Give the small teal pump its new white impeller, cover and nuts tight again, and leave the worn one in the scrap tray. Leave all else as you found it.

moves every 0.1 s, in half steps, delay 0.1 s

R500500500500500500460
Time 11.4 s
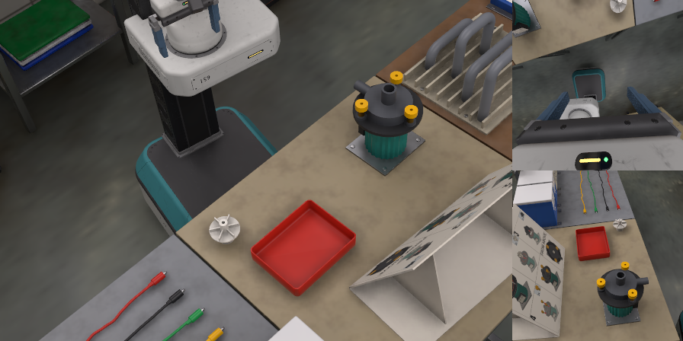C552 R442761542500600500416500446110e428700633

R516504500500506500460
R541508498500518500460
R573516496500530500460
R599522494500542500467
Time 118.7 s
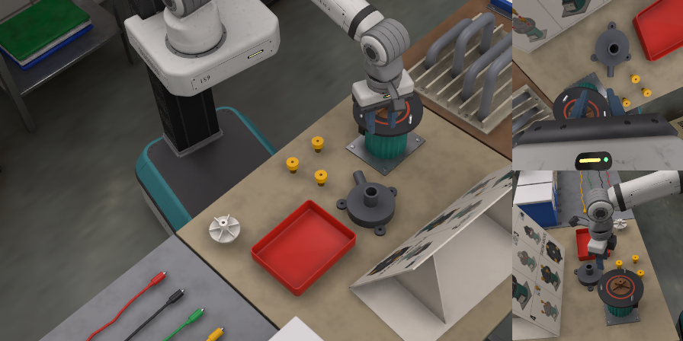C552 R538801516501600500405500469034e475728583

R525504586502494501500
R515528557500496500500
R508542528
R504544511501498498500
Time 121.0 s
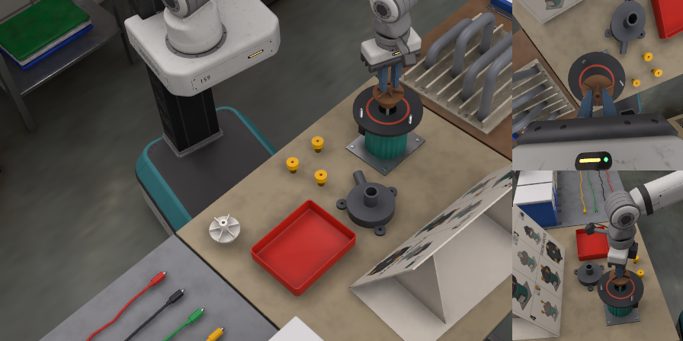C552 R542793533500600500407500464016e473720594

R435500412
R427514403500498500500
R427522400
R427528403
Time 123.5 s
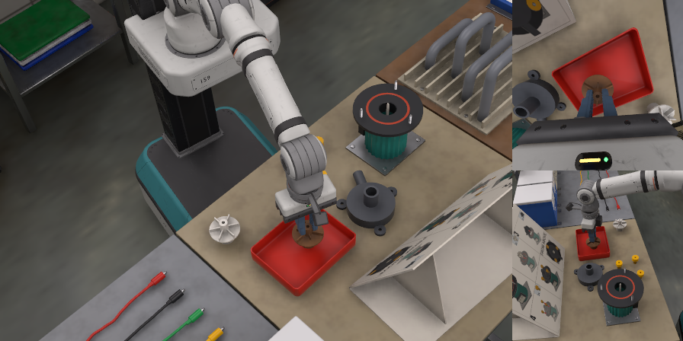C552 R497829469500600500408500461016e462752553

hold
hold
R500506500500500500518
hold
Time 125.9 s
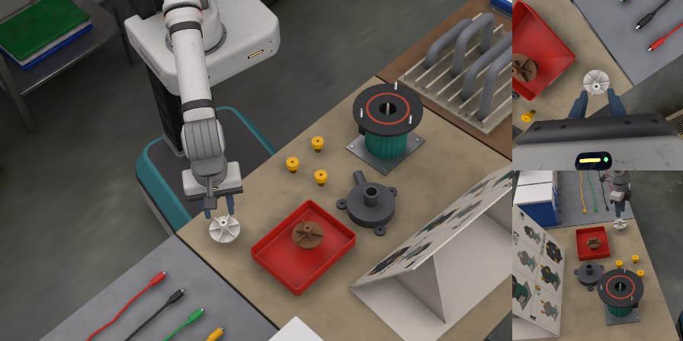C552 R452820476500600500401500484037e439731563

hold
hold
R502520501
R504540501
R504546501
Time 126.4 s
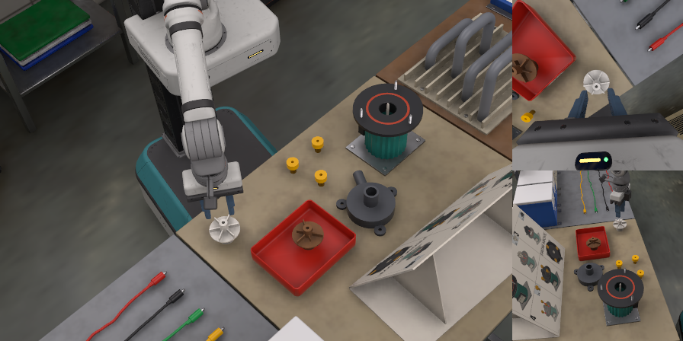C552 R452821476500600500401500484037e439731562

R503538500
R502530501
R500524500
R500512500
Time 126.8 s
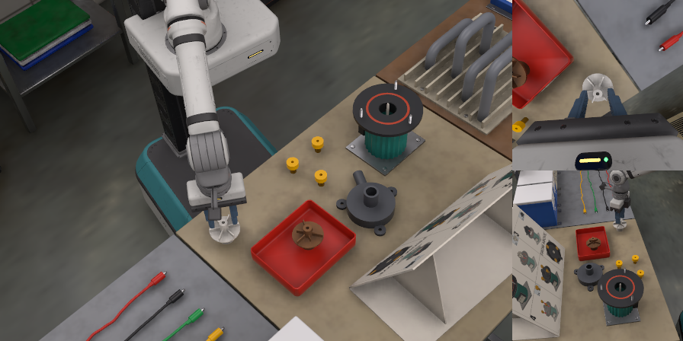C552 R453829476500600500401500484037e439734560

hold
hold
R500500500500502500471
hold
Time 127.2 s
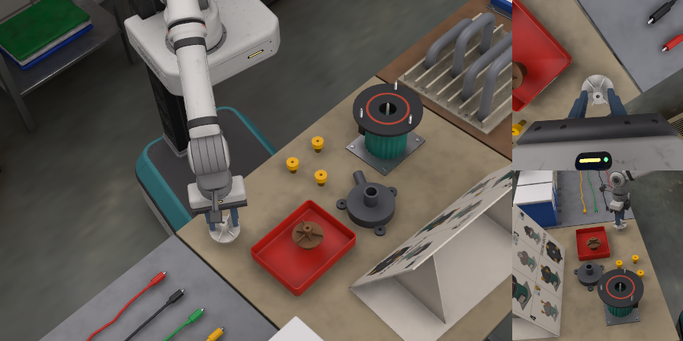C552 R453831476500600500401500484037e440735559

hold
hold
hold
hold
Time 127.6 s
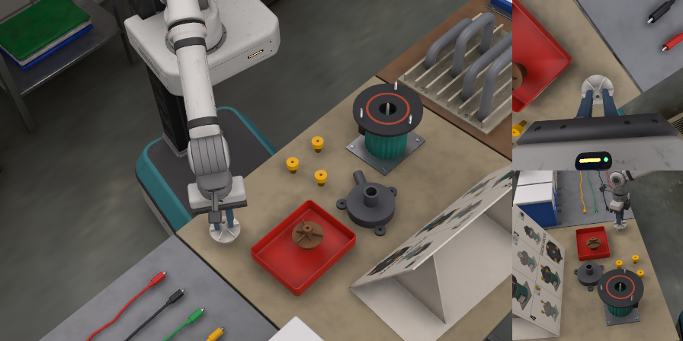C552 R453831476500600500401500485017e440735559

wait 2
R505480504
R515458510
R538440524
R560436540500498500500
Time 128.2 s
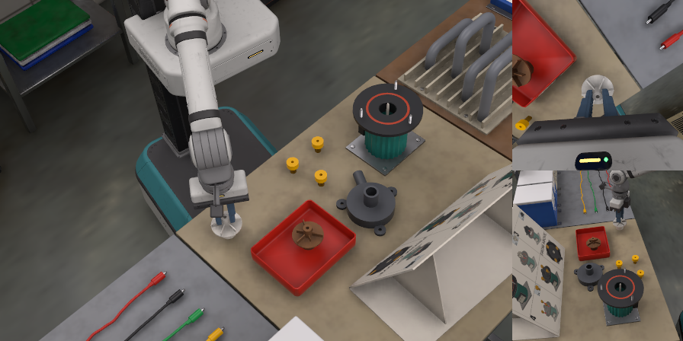C552 R455826477500600500401500485017e440733561

R580436551
R589438556500498500500
R595442558
R595446561
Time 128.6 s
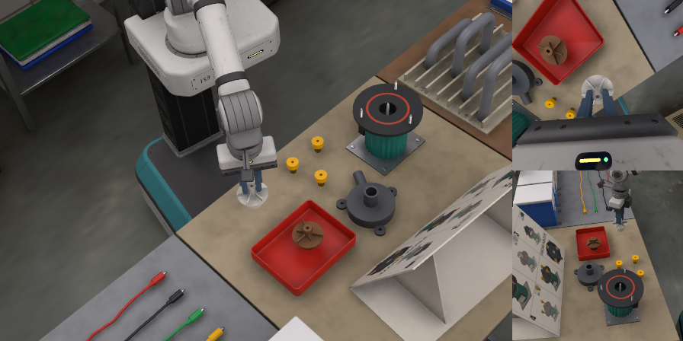C552 R472813488500600500401500484017e446725571

R597448562500498500500
R597450562
R598452561
R598456561
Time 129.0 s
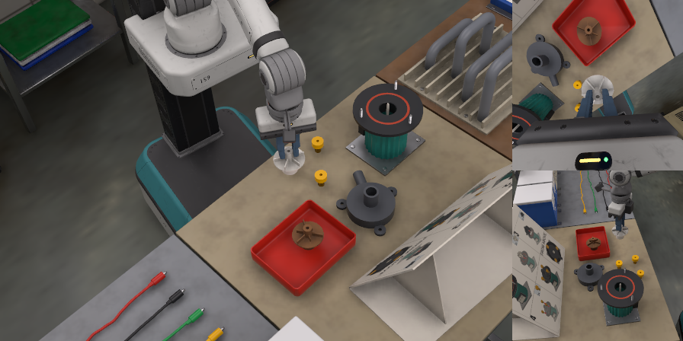C552 R492802501499600500401499483017e452719581

R599458562501498498500
R601460563
R602462565
R602466565
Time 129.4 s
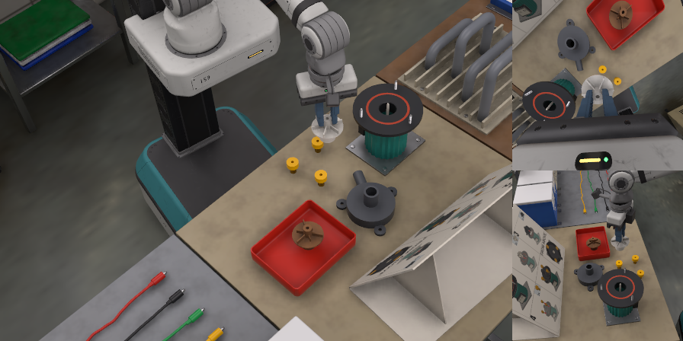C552 R512794514500600500402500482017e459717588

R604472566500498500500
R602482565
R595496561
R583510554500498497500
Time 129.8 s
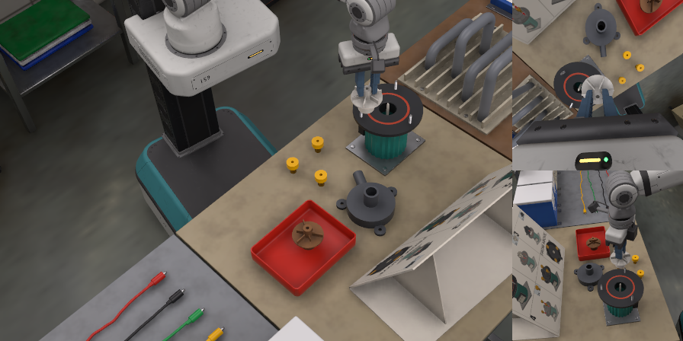C552 R533789528499600500402499481017e467718593

R554522535
R527528517
R509528505
R502522501
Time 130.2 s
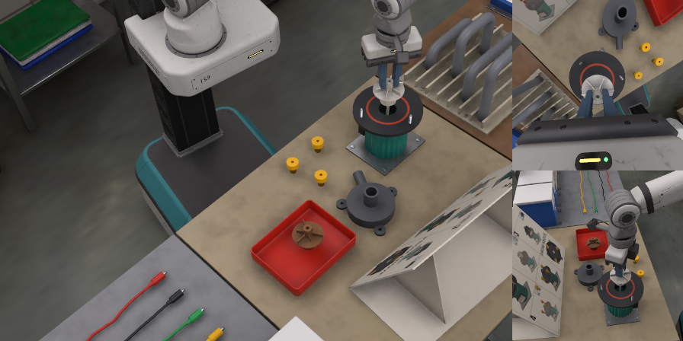C552 R543794535500600500402500480017e473720595

R500516500
R497514500
R498510499
R500504500
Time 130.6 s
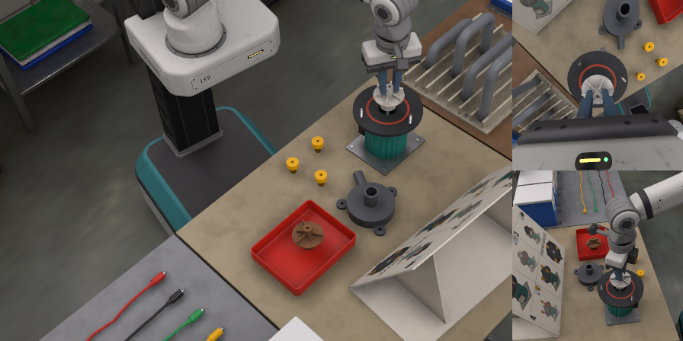C552 R543798535500600500402500480017e474721594

hold
hold
R500516500
R500532500
R500540500
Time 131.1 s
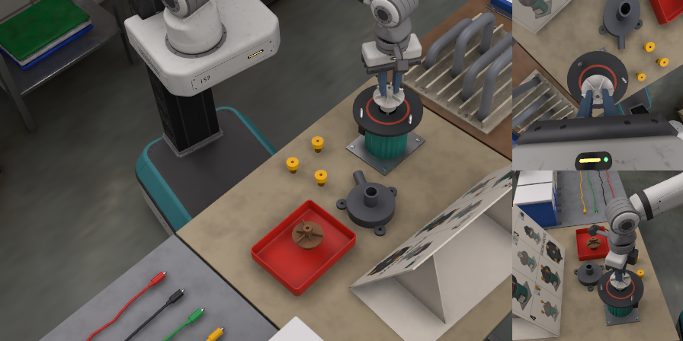C552 R543799535500600500402500480017e474721594

R500534500
R499526502
R499520502
R500510500
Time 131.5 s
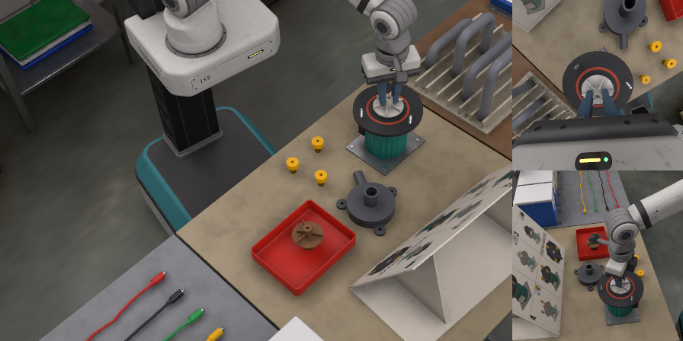C552 R543806535500600500402500480017e476722593

R500504500
hold
hold
R500504500500500500517
hold
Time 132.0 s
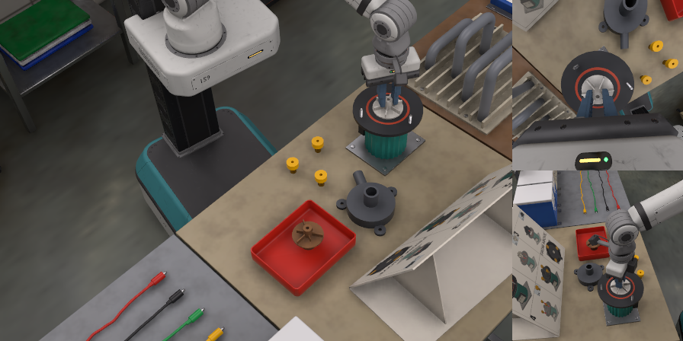C552 R543807535500600500402500480017e476722593

hold
hold
hold
hold
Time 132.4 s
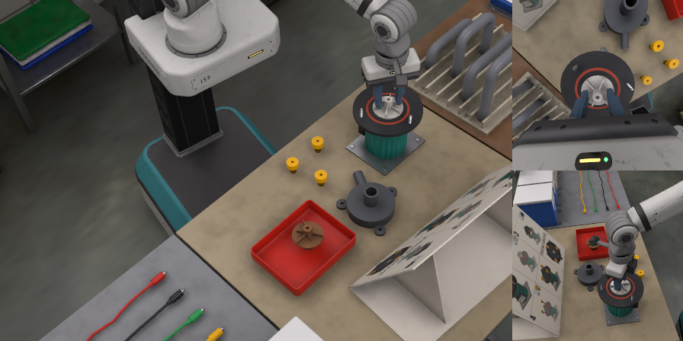C552 R543808535500600500402500480034e476723593

R498486499
R498462496
R492450475500500500514
R484460445500498500500
